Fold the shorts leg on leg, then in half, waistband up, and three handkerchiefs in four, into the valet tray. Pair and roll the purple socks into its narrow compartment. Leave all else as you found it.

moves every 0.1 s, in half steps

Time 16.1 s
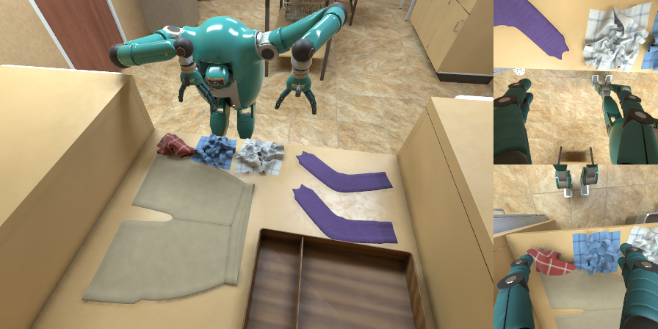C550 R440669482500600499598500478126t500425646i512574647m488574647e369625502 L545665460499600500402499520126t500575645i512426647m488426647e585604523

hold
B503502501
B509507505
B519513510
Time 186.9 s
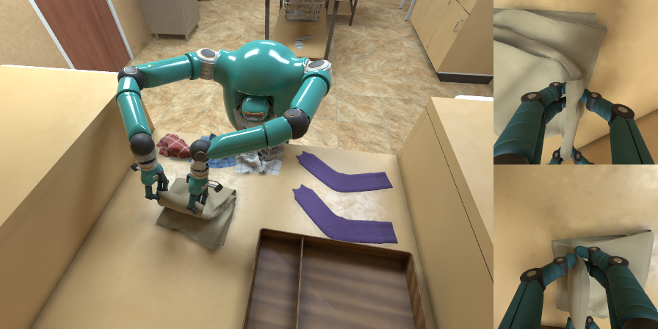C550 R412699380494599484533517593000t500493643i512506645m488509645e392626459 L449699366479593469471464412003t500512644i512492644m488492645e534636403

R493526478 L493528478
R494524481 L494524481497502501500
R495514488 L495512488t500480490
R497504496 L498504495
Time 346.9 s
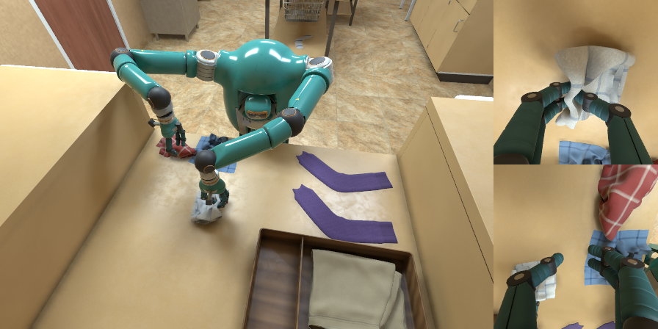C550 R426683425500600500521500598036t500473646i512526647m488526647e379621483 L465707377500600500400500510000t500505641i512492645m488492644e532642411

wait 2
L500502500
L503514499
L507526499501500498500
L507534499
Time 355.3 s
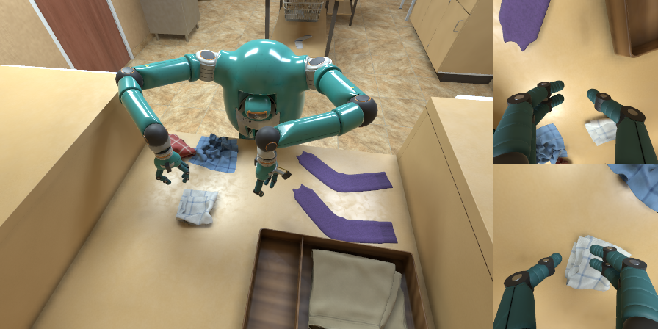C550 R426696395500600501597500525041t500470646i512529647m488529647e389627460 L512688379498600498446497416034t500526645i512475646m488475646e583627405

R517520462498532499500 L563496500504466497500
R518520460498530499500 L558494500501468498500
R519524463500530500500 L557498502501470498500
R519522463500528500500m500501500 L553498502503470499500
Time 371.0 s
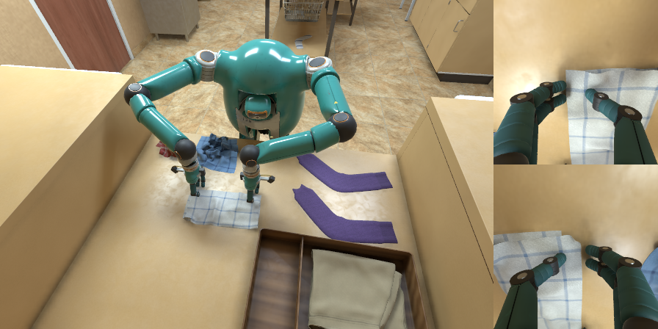C550 R444716399500600500511500599028t500477646i512522646m488522647e395639452 L499716391500600501479501402027t500523645i512478646m488478646e571641403

R500506500 L500506500
R500508500 L500508500
R500506500 L500508500
R499508502
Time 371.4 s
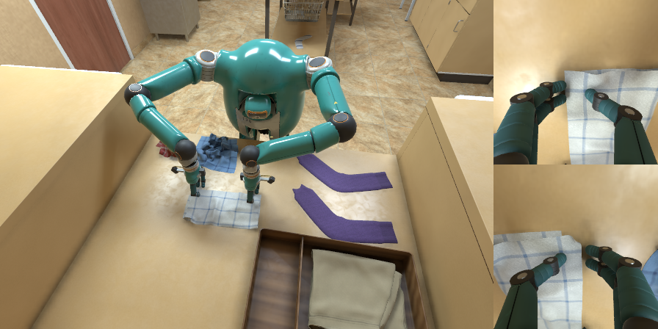C550 R444717398500600499511501599028t500477646i512522646m488522647e395639452 L499717391500600500480500402027t500522645i512478646m488478646e571641403

Rt500499500 L502508501
hold
Lt500502501
hold
Lm500499501
Li500499501
hold
Rt500499501 Lt500502501
hold
L500508500t500503501
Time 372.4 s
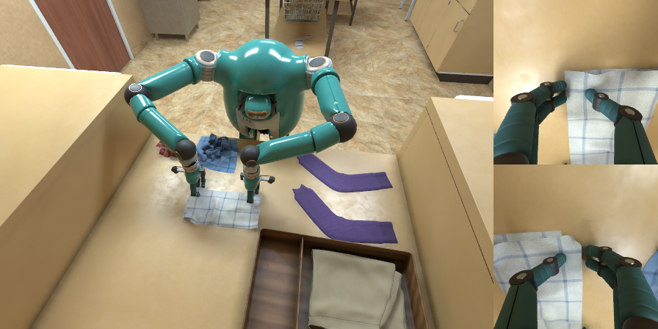C550 R444717398500600499511501599028t500477645i512522646m488522647e395639452 L499717391500600500480500402027t500523645i512478647m488479647e571641403

Rt500498501 L500508500501502498500m500498500
R500508500503498499500
L500506500t500502501m500497501
Rt500501501i500498501m500498500 Lt500501500m500499500
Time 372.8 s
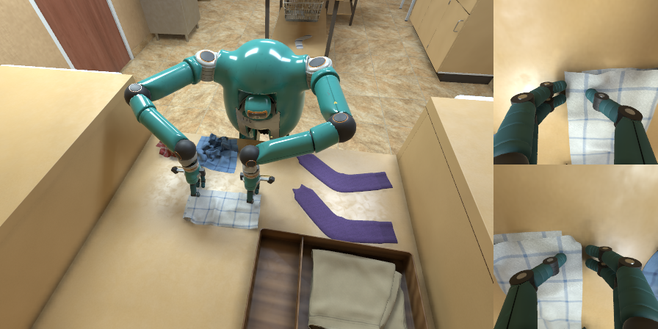C550 R444717398500600499510501599027t500477645i512522646m488522647e395639452 L499717391500600500479500402028t500524646i512478647m488478646e571641403

Rt500503499i500498499m500497499 Lt500494498i500504499m500504499
Rt500503500i500497500m500496500 L500508500t500488496i500509497m500509497
R501506503504500500500t500504499i500497499m500497499 Lt500481492i500515495m500515495
Rt500509497i500493498m500493498 L501506498503500499500t500481492i500517495m500516495
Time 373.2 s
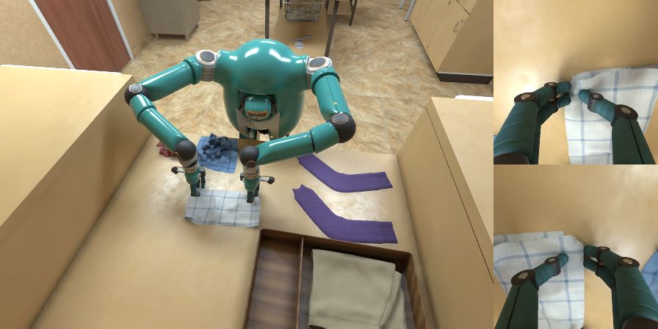C550 R444717398500600500510500599020t500481644i512519646m488518646e395639451 L499718391501600501479501402004t500509640i512488643m488488643e571642403

Rt500501500i500499500m500499500 Lt500486494i500513496m500512496
R499504502503500499500t500503499i500497499m500496499 L500502500t500491497i500509497m500509497
R499504502t500510496i500491497m500491497 L499506502t500493499i500508498m500507499
R499506502503500499500t500518492i500484494m500484494 L500510500t500493498m500507498
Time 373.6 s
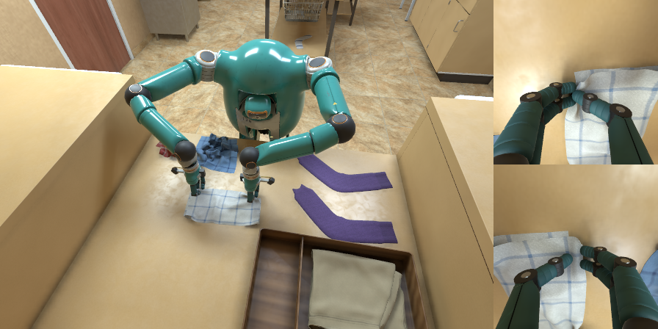C550 R444717399500600501510499599010t500487642i512514645m488513645e395640451 L499718391501600502479502402000t500504639i512493643m488494642e571642403

R500508500t500516493m500486495 L500512500503500499500t500492497i500509497m500508498
Rt500511496i500490497m500490497 L500512500t500491496i500511496m500509497
R499506497502500501500m500491497 L500510500503500499500
R498508499t500509497i500491498 Lt500490496m500508497
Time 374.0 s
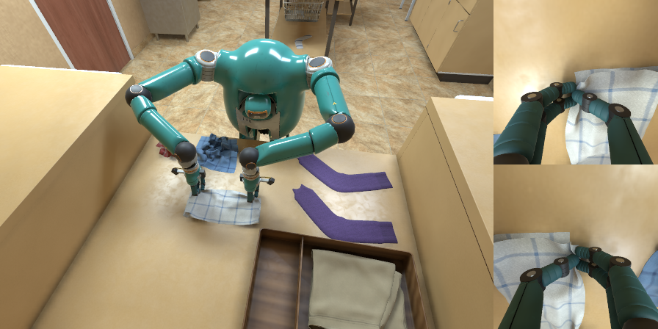C550 R444718399500600502510498599000t500496640i512507643m488506643e396640451 L499718391501600503479503402000t500503640i512493643m488496642e570642403

Rt500510496i500490497m500490496 Li500512496m500508497
Rm500489496 L500508500503500499500t500489495
R498510499503500499500t500511495i500490496 Li500513495m500508496
R498508499i500489496m500488496 Lt500489495m500507497
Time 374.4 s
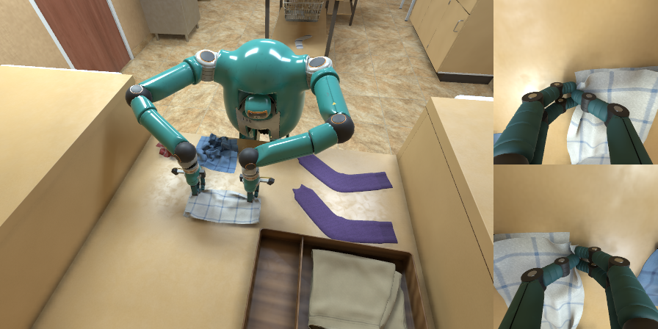C550 R444718399501600503510497599000t500497640i512506643m488506644e396640451 L499718391502600504479504402000t500502640i512493644m488499642e570642403

Rm500488495 Lt500489494i500513495m500507497
L500508500
R498506499t500512494m500488495 Lt500488494
Ri500489495 L500508500i500514494m500508496
Rm500487495
Ri500488495
hold
Rm500487494
R496506498t500513493 L500506500500498500500
R494494495496502503500 L502494496497494501500
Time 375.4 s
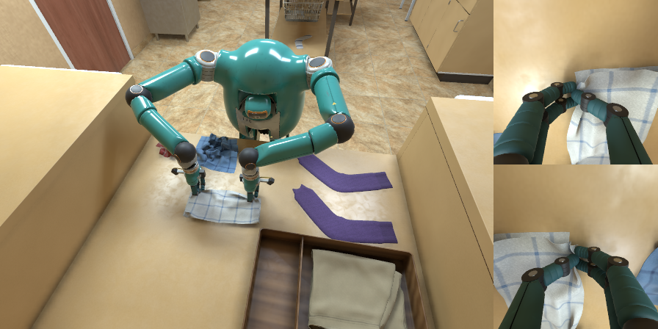C550 R444718399501600503510497599000t500496641i512506644m488506644e396640451 L499717391502600504479504402000t500502641i512493644m488499643e570642403

R492482489492502503500 L501482494494492504500
R492472485490502502500 L499470488491490504500t500488493i500515493m500509496
R493466483493504501500i500488494 L499468488492488503500
R495468479495502502500m500487494 L499470484493492501500
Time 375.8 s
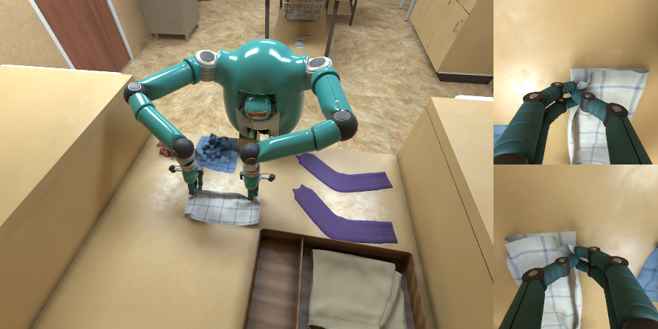C550 R442712396499600498512502599000t500496641i512506644m488506645e395637452 L499712389500600498486498401000t500502641i512493645m488499643e572639403

R496472478495500502500 L499472479495496502500
R495472475496500500500 L499472475496498500500
R495470470496502500500 L498470472496500500500
R497472470496500500500 L495472470
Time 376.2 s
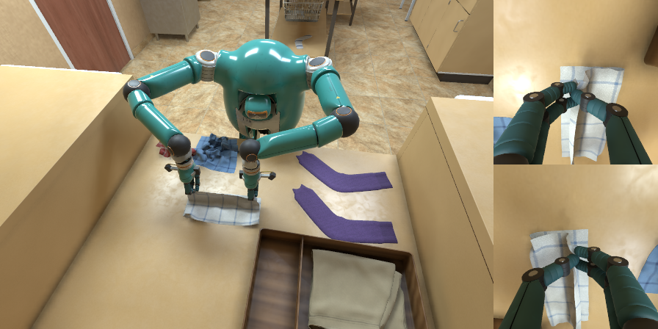C550 R441705390499600494513506599000t500496641i512506644m488506645e396635451 L499706384499600494488494401000t500502641i512493645m488499643e572635403

R497474470 L496474469497500501500t500487493
R497472467497500501500 L495472466496500500500
R498470465495500502500 L496470464496500500500i500515493
R498470465495500502500 L496470464496500500500i500516493
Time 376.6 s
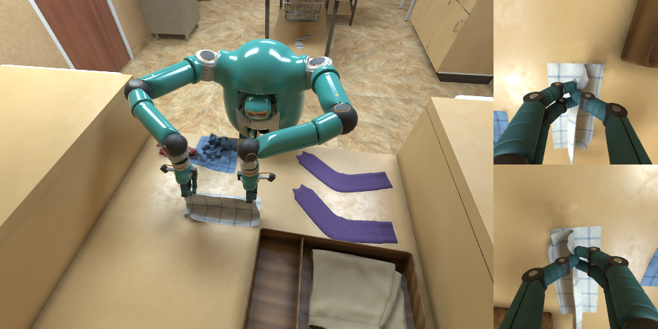C550 R441699383498600491513509599000t500496641i512506644m488506645e399633449 L498699376499600492488492401000t500501641i512493645m488499643e570633403

R498470465495500502500 L496470464495500502500
R497466467493500501500 L496464464493500501500m500509495
R495462466493500501500 L497462467493500501500t500487493i500516492m500510495
R495460466493500501500e513478491 L497460467493500501500
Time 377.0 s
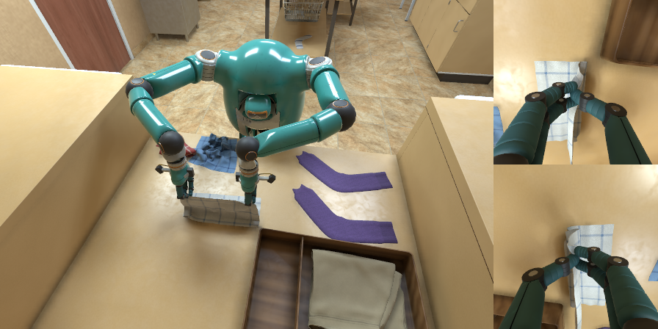C550 R440692375498599487512513598000t500496641i512506644m488506645e402631446 L497692368498599487488487402000t500500641i512495646m488499643e568629403

R498460465493500501500 L497460467493500501500
R495464466493500501500 L497464467493500501500m500511495
R495468466493500501500 L496468464491500500500i500516492
R495482466493500501500 L496482464493500501500
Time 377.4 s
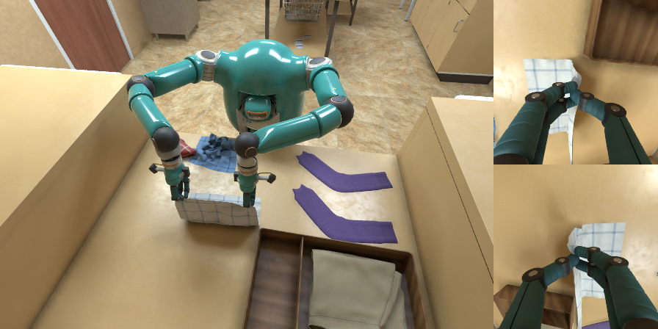C550 R439683368497598482512518597000t500496641i512506644m488506645e405627444 L496684361498598482488482402000t500500641i512495646m488499644e565626404

R498496465493500501500 L495494466493500501500t500487492
R496514464493500501500 L496514464493500501500i500508496m500512494
R495530466495500502500 L497530467t500487493
R497530479497500501500 L499532479
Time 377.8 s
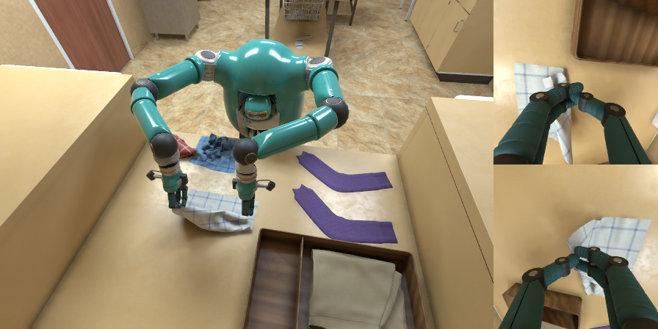C550 R438686360496597478512523597000t500496641i512506644m488506645e408630441 L495686353497598478488478403000t500499641i512503642m488499644e562628404

R499514493 Li500508496
R500502500 Lt500487492m500513494
L499500502
Lt500490494i500506497m500511495
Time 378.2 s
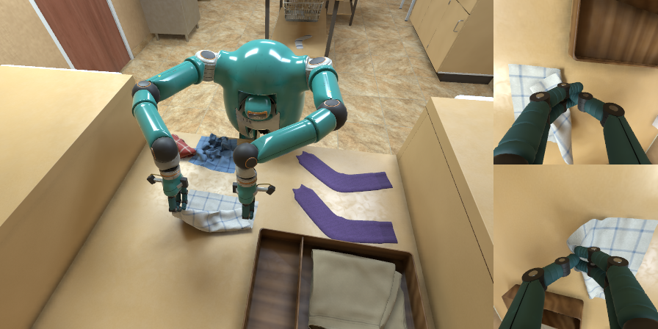C550 R438687360497597477512523596000t500497641i512506644m488506645e409630441 L495687353497597478488478403000t500499641i512502643m488498644e562629404

R500500500 L500500500t500496498i500501500m500505498
Lt500503501i500496502m500501500
L500498500t500506502i500494503m500498501
R500500500 Lm500498501
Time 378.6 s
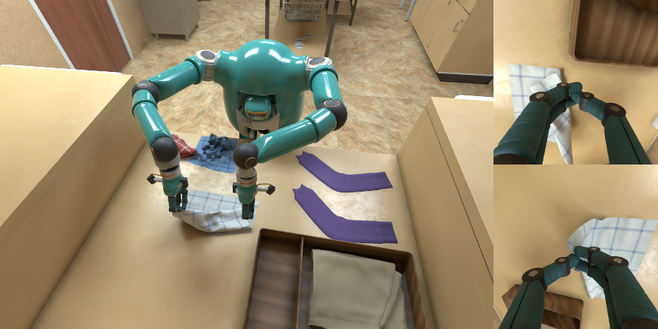C550 R438687359497597477512523596000t500497641i512506644m488506645e409630441 L495687353497597478488478403000t500501642i512501644m488496646e562629404

Li500494503
Lt500505502
Lt500505501i500493502
Lt500506501i500493502
Lm500498501
L498502504502498501500t500507502i500491503m500497501
L496504512504492500500t500509503i500489504m500495502
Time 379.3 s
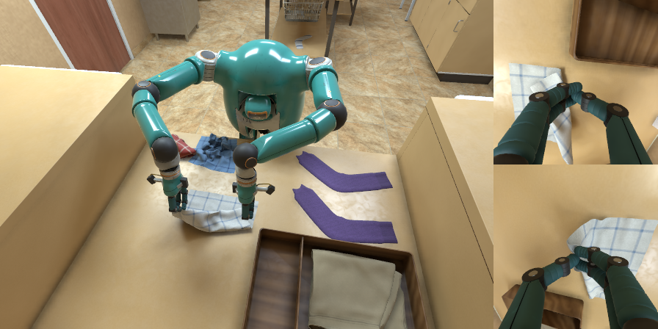C550 R438687359497597477512523597000t500497641i512506644m488506645e409630441 L495688353497598479489478403000t500502641i512501643m488495646e561629404

L494506517506488501500t500516503i500482504m500489501
L491506518508488502500t500515503i500483505m500492501
L491508518511486501500t500516502i500482503m500490500
L490510520511486501500t500506501i500492501m500495500
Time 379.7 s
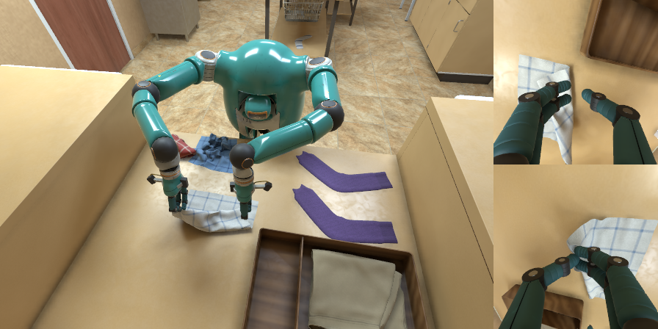C550 R438687359497597477512523597000t500497641i512506644m488506645e409630441 L493689357498599485499485401018t500519644i512483648m488485647e559630404

L487512520509486500500t500506501i500492500m500493500
L486514520509484500500i500496500
L486516520508482502500t500505501i500495500m500494500
L483518520506482501500t500502501i500498500m500497500
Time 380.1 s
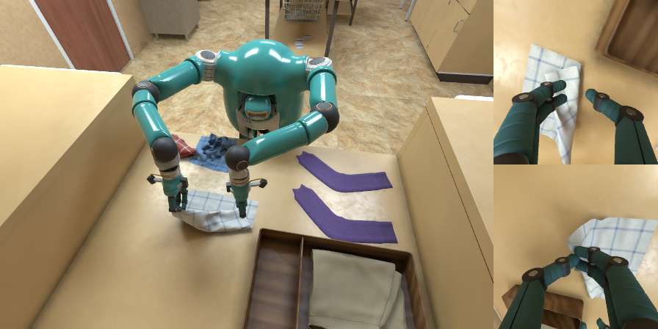C550 R438687359497597477512523597000t500497641i512506644m488506645e409630441 L490692362499600491512491401029t500524645i512477648m488479647e556632404

L481518520504482500500t500505500i500496499m500494499
L481522520503482499500t500501500i500499499m500498500
L481524520501484498500t500505500i500495499m500494500
L480526517500484500500t500501500i500498500m500498500
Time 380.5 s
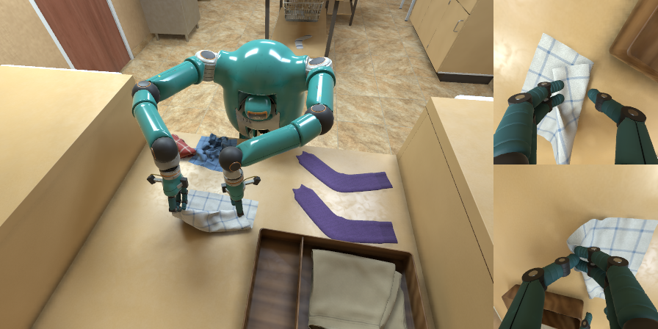C550 R438687359497597477512523597000t500497641i512506644m488506645e409630441 L486697366501600492524492403037t500528645i512474647m488474647e553634404

L478526516500482500500t500506500i500494500m500494500
L480528517503482499500t500501501i500499500m500499500
L479526514503484499500t500505501i500495500m500494500
L479526514500486500500t500504500
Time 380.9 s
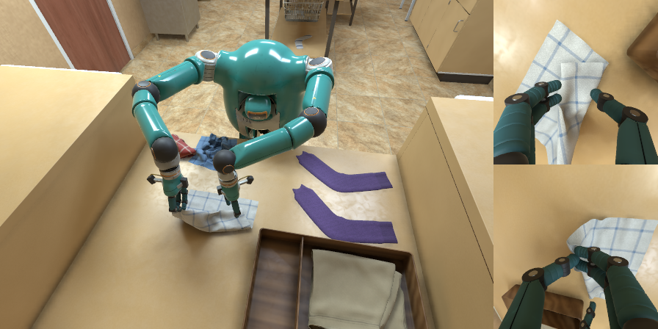C550 R438687359496597477512523597000t500497641i512506644m488506645e409630441 L481703369502600494536493407045t500532646i512470647m488470647e548637405

L486518511500490500500
L496510504
L500502500
Li500499500
Lt500499500i500501500m500501500
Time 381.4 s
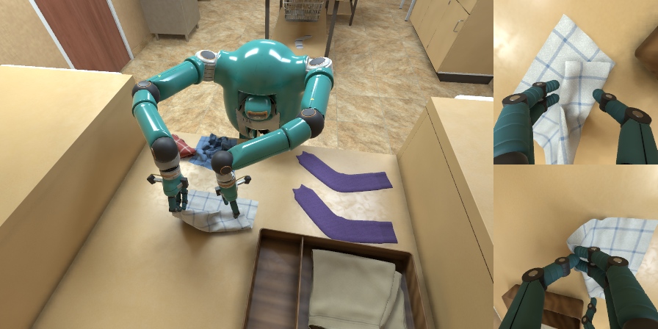C550 R438687359497597477512523597000t500497641i512506644m488506645e409630441 L480705370503600494539493408050t500534645i512468647m488467647e547638405

L499508502502506501500t500498500i500503500m500502500
L501522503504514502500t500494499i500506499m500505499
L501534503508520502500t500498500i500502500m500502500
L501538503508522502500t500492499i500506499m500507499
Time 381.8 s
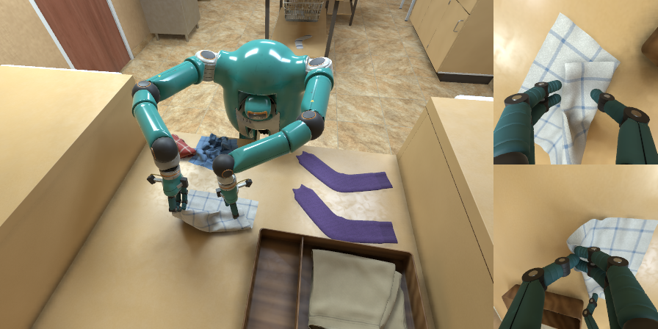C550 R438687359497597477512523597000t500497641i512506644m488506645e409631441 L480709371501600497531497405042t500531645i512472646m488470646e547641405

L499538502506518501500t500501500i500499500m500499500
L500536500504510502500t500500501i500499500m500500501
L500526500t500502501m500499501
hold
